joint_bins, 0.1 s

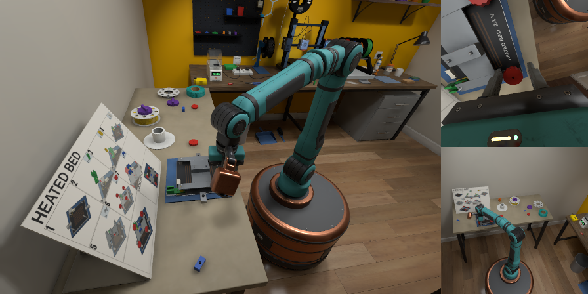R joints -46 -2 108 0 74 -57, 454 404 50, 0 0 -100, -97 -22 0, 53. Camera 424 907 563, 8 -79 -61, -99 -14 6

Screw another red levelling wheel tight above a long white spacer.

127 125 131 128 128 129 122
